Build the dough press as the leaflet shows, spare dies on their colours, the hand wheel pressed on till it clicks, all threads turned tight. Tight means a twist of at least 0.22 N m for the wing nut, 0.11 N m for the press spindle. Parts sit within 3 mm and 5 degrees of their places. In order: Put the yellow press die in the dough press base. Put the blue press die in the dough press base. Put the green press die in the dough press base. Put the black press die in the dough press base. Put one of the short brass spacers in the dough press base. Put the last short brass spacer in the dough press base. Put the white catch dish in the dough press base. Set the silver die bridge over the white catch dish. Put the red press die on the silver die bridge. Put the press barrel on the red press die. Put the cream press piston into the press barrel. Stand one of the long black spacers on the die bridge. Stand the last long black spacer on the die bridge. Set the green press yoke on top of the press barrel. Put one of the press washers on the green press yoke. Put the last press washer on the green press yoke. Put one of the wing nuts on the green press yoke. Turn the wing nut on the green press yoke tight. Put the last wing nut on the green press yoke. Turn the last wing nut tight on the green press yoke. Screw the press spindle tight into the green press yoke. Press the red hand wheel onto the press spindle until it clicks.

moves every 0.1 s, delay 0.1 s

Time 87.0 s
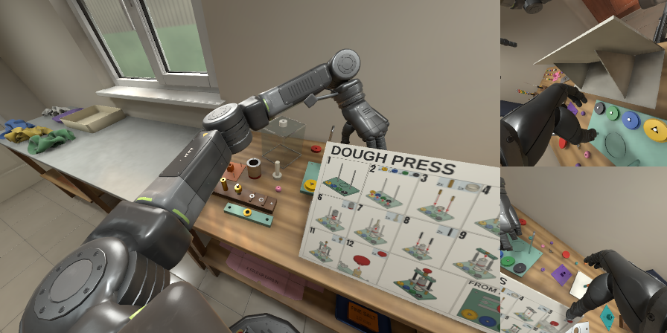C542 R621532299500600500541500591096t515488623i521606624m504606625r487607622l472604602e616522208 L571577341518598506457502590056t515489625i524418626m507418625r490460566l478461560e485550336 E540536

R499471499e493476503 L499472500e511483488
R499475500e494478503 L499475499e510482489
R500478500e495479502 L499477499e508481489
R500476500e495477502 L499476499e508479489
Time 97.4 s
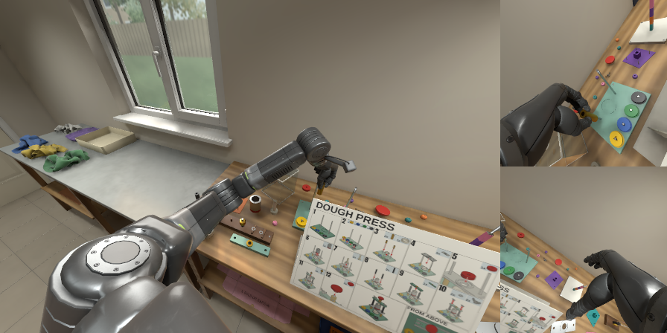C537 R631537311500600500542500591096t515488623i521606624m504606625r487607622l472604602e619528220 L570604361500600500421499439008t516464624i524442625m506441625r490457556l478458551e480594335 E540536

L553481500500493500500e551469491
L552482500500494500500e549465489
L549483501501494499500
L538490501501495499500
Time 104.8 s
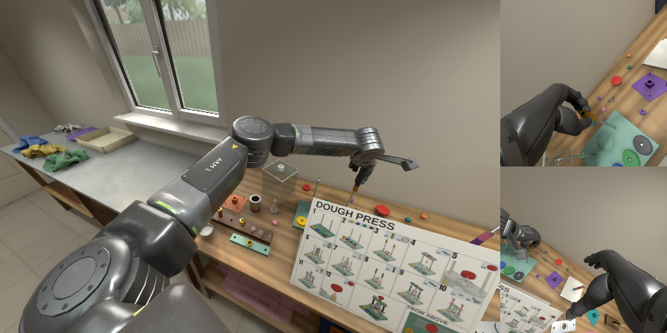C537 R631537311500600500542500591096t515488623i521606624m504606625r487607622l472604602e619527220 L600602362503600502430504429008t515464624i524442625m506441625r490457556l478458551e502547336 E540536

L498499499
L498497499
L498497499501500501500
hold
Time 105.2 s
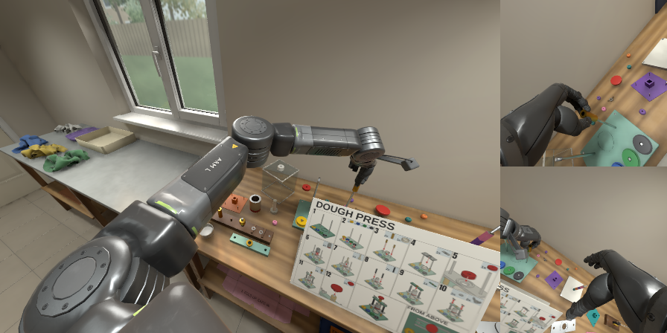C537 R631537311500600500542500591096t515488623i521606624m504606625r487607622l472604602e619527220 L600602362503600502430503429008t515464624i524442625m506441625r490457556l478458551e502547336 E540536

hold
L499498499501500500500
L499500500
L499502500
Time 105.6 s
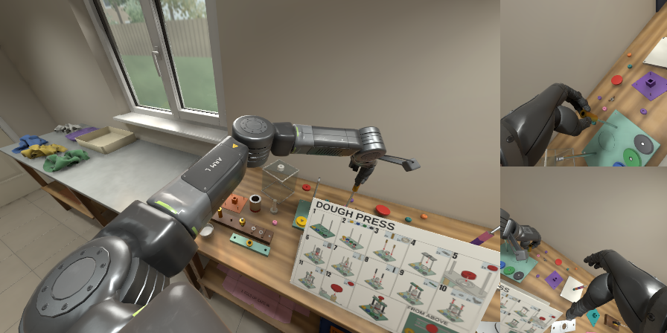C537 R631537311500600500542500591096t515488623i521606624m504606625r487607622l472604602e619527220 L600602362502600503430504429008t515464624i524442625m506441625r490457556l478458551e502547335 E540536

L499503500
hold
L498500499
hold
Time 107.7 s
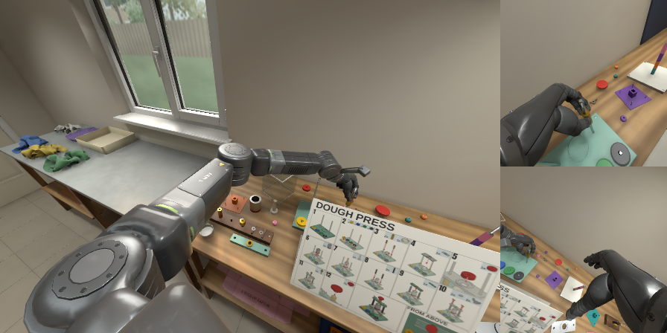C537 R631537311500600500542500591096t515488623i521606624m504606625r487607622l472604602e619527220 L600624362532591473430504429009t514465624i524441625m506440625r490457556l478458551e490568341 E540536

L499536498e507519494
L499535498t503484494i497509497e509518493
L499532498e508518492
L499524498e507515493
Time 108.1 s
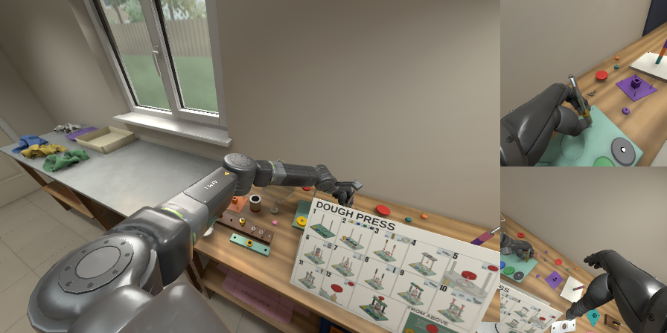C537 R631537311500600500542500591096t515488623i521606624m504606625r487607622l472604602e619527220 L600638362532591473430504429009t514465624i524441625m506440625r490457556l478458551e493575338 E540536

L499516498
L500506498
L499501498
hold
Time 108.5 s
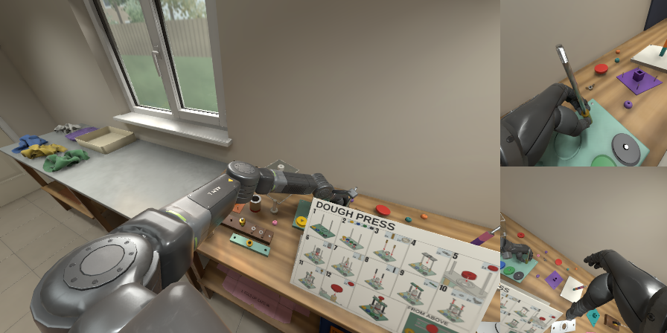C537 R631537311500600500542500591096t515488623i521606624m504606625r487607622l472604602e619527220 L600646362532591473430504429010t514465624i524440625m506440625r490457556l478458551e494579336 E540536

hold
L500499498t503488497i498508498m500508497
L500500498t501496499i499503499m500503499
Lt500501500i500499500m500499500
Lm500498500
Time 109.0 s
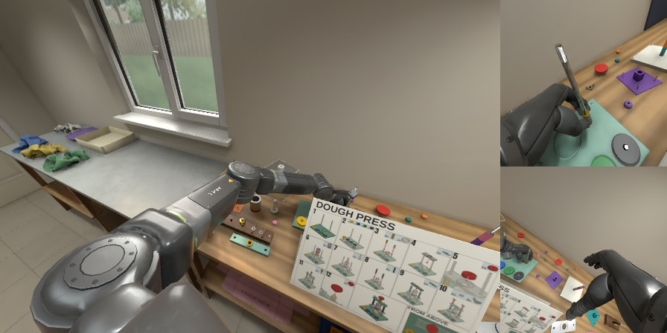C537 R631537311500600500542500591096t515488623i521606624m504606625r487607622l472604602e619527220 L600646362532591473430504429011t514466624i523440626m506440625r490457556l478458551e495580336 E540536

Lt500501500i500498500m500497500
Lt500502500i500498500m500497500
Lt500506500i500494500m500494500r500501501l500501501
L498496500t501508500i500494500m500493500r500501502
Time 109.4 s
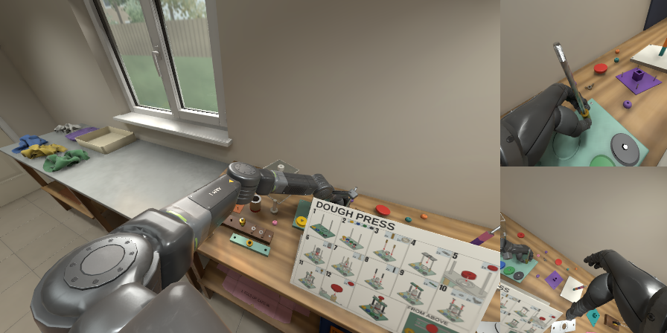C537 R631537311500600500542500591096t515488623i521606624m504606625r487607622l472604602e619527220 L600646362532591473430504429015t514467624i523437626m506437625r490457556l478458551e495580336 E540536

L498487500m500496500r500502506l501502505
L498475500r500501504l501501504
L499460499l501502504
L499448499r500500502l500500504e493472510
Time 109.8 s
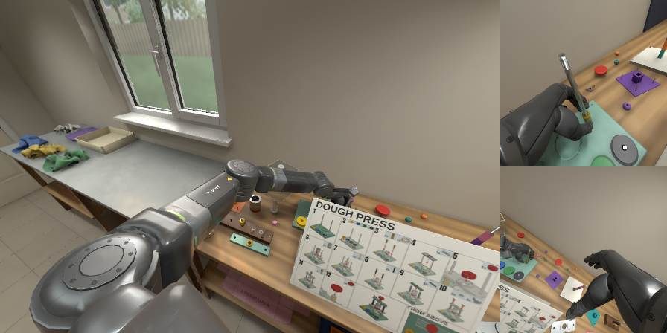C537 R631537311500600500542500591096t515488623i521606624m504606625r487607622l472604602e619527220 L600642362532591473430504429028t515475624i523432626m506431625r490459561l478460555e493578337 E540536

L499442499l500500504e493469509
L499441500r500500502l500500502e495469507
L499439499r500500502l501500501e496471505
L498441499500501500500r500500502e495472503
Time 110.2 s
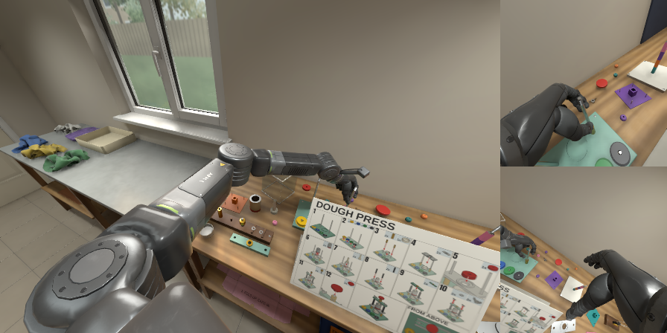C537 R631537311500600500542500591096t515488623i521606624m504606625r487607622l472604602e619527220 L600620362533591473430504429029t515475624i523432626m506431625r490459563l478461559e490565341 E540536

L492442499r500500502e491473504
L483450499501502501500r500500502e484476505
L466474500502504502500e468486508
L452496500504506503500
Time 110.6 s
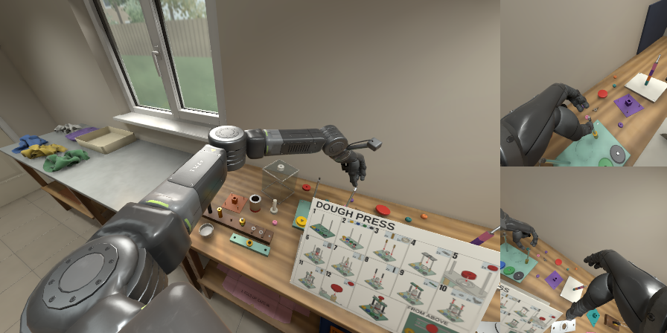C537 R631537311500600500542500591096t515488623i521606624m504606625r487607622l472604602e619527220 L597598362532591473429504429029t515475624i523432626m506431625r490460565l479461559e485555343 E540536

L443512501504506503500
L443517501504507503500
L444517501504507503500
L444517500504507504500
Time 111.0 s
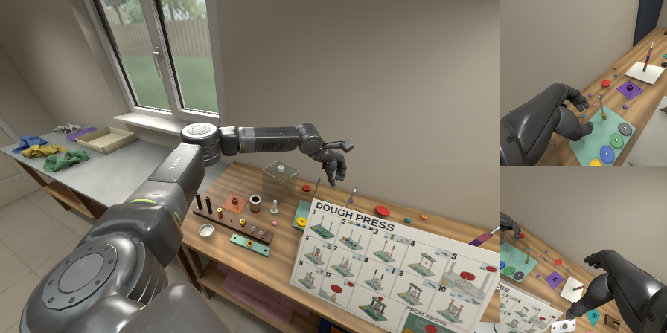C537 R631538311500600500542500591096t515488623i521606624m504606625r487607622l472604602e620528220 L577601362526594476424505436029t515475624i523432626m506431625r490460566l479461559e467555346 E540536

L444516499504506504500
L444517499504506503500e451504493
L443517500504506503500e451503490
L444516500504507503500e455501488
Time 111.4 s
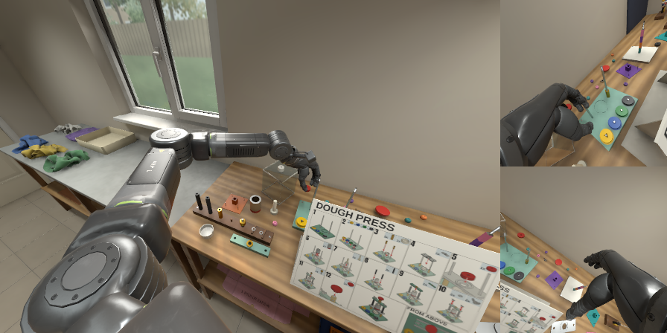C537 R631538311500600500542500591096t515488623i521606624m504606625r487607622l472604602e620527220 L554608363520596480418505443029t515475624i523432626m506431625r490460566l479461559e446558345 E540536

L445516500504507504500e456504485
L446516500504506504500e458504483
L444517500504506504500e458503480
L445516499504507503500
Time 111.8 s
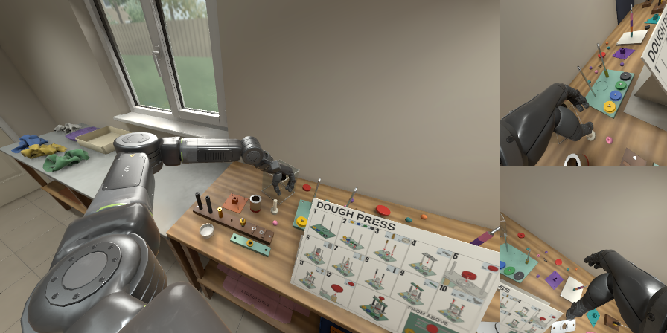C537 R631537311500600500542500591096t515488623i521606624m504606625r487607622l472604602e620527220 L531615363514598485413505451029t515475624i523432626m506431625r490460566l479461559e428558339 E540536

L444517499504507503500
L445517500504506503500
L444517500504506504500
L445516499505506504500
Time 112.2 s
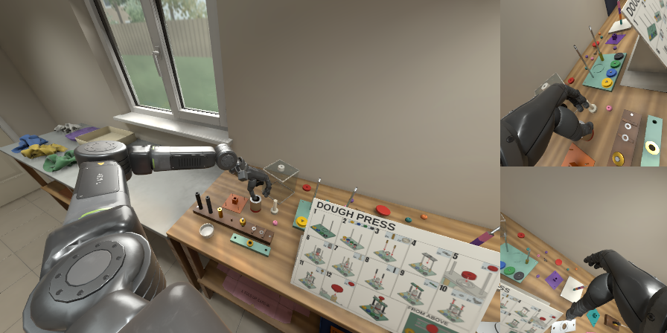C537 R631537311500600500542500591096t515488623i521606624m504606625r487607622l472604602e620527220 L508622364509599489409504459029t515475624i523432626m506431625r490460566l479461559e412559329 E540536

L445516499505507504500
L445516500504507503500
L447515500504506503500
L450515500504506503500
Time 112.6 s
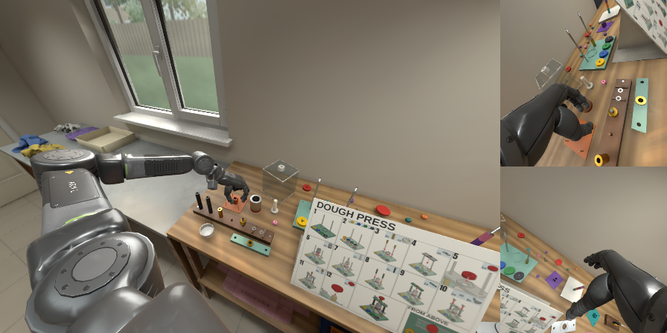C537 R631537311500600500542500591096t515488623i521606624m504606625r487607622l472604602e620527221 L486629364504600495405502467029t515475624i523432626m506431625r490460566l479461559e401558318 E540536

L463515499503505503500
L476514499502503502500e494501492
L490508499e497502497
Le499502499
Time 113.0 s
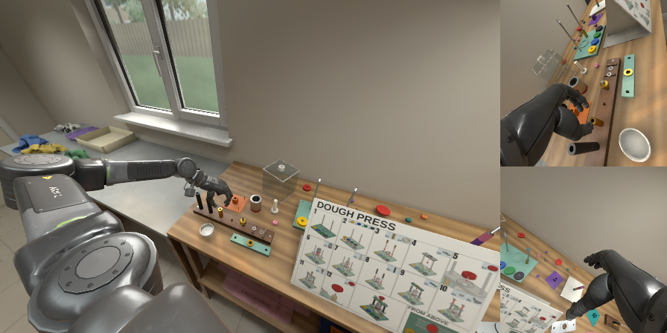C537 R631537311501600500542500591096t515488623i521606624m504606625r487607622l472604602e620527221 L470635365500600499404500473029t515475624i523432626m506431625r490460566l479461559e396556312 E540536

hold
hold
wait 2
L501499499
L502499499
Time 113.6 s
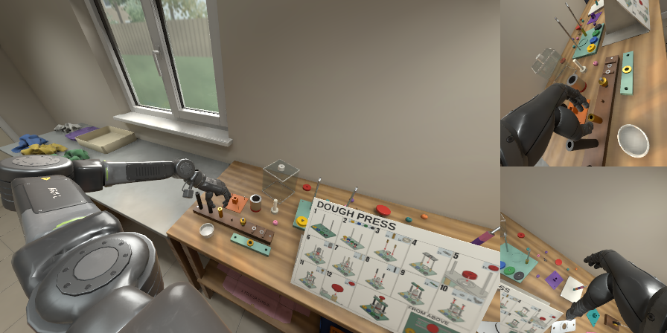C537 R631536311500600500542500591096t515488623i521606624m504606625r487607622l472604602e620527221 L469636365500600499404500474029t515475624i523432626m506431625r490460566l479461559e395557311 E540536

hold
hold
hold
L500505498501500500500
L500511498
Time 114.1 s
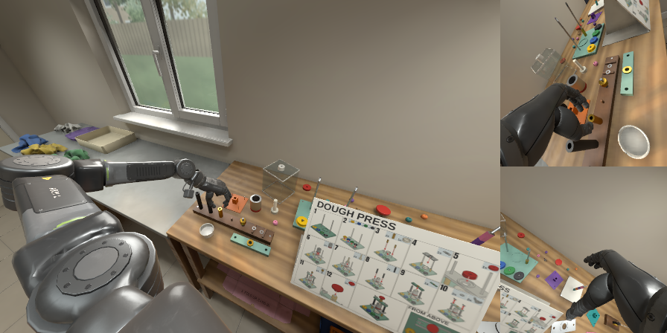C537 R631536311500600500542500591096t515488623i521606624m504606625r487607622l472604602e620527221 L470636365500600499404500474029t515475624i523432626m506431625r490460566l479461559e395557312 E540536

L500513499
L500512500
L500511499
L500510498
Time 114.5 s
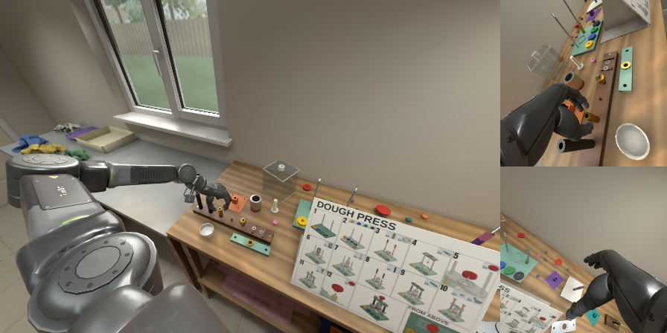C537 R631536311500600500542500591096t515488623i521606624m504606625r487607622l472604602e620527221 L469642365500600500404500474029t515475624i523432626m506431625r490460566l479461559e396557313 E540536

hold
L500501499
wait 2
Lt500495500i500506500m500505500
L501499499501499500500
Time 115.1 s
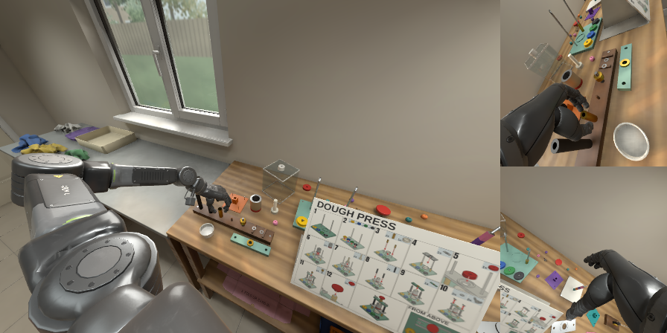C537 R631536311500600500542500591096t515488623i521606624m504606625r487607622l472604602e620527221 L469644365500600500404500474029t515475624i523432626m506431625r490460566l479461559e397557314 E540536

Lt500495500i500507499m500505500
Lt500496500i500507499m500505500
Lt500496500i500506500m500505500
Lt500496500i500504500m500505500
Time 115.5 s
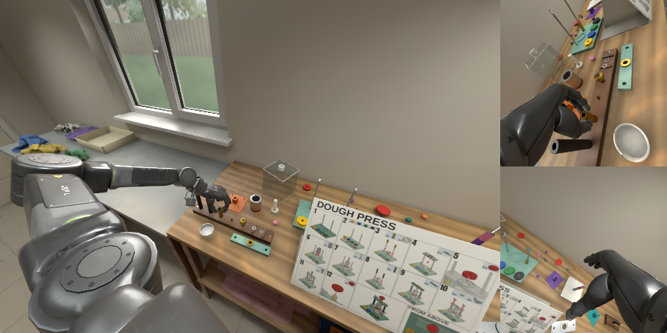C537 R631536311500600500542500591096t515488623i521606624m504606625r487607622l472604602e620527221 L469644365500600501404500473016t515470624i523440625m506438625r490460566l479461559e397557314 E540536

Lt500501500i500499500m500505500
Lt500497499i500502499m500501499
Lt501490497i499506498m500503498r500500498l500500499
Lt501485496i499507498m500504498r500500497l500500497
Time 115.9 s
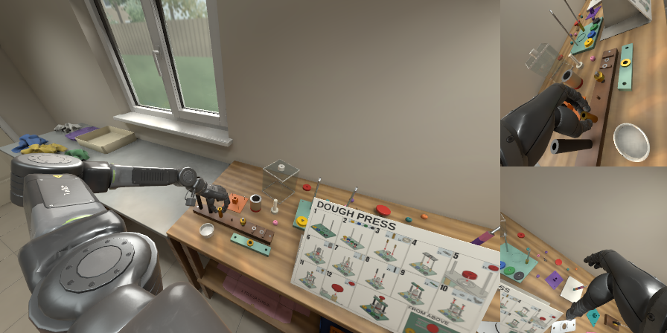C537 R631536311500600500542500591096t515488623i521606624m504606625r487607622l472604602e620527221 L469644365500600501404500473013t515469625i524442625m506442626r490460566l479461559e397557314 E540536

Lt501489497i499505499m500504498l501500497
Lt501489497i499505499m500505498r500500497
Li499506498m500506497r500500497l501499498
Lt500489497l500500498
